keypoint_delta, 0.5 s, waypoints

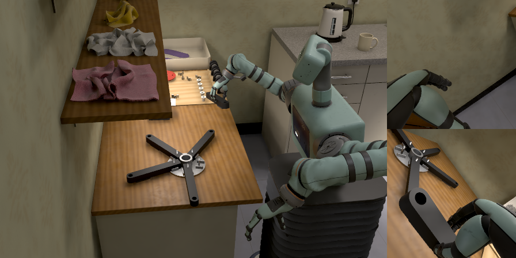R 123 973 1810, 1 100 -1, -93 0 -36, 28, tips 12 13 104, 17 54 105, 4 54 106. L 189 811 781, 0 100 0, 96 0 28, 81, tips 13 10 103, 18 -89 104, 3 -90 105. Base. Camera 1123, 0 54 84, 100 0 0

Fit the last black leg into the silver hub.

R518520307462499525510499509t501525494i500486495m500490496 L500500499500500501500500501t500500500i500500500m500500500 B500500500
